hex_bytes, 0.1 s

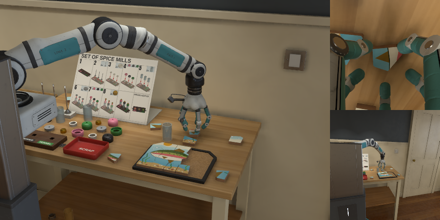R 118 735 1531, 0 100 0, 85 0 53, 65, tips 0 -40 147, 38 -12 146, 24 33 147, -23 33 147, -39 -12 147. Base. Camera 781, 0 40 92, 100 1 0

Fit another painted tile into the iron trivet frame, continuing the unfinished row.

80080283B8008008009A08008138067EA8077FF7F47EC80080D7EC80081A7FF7FE800800800
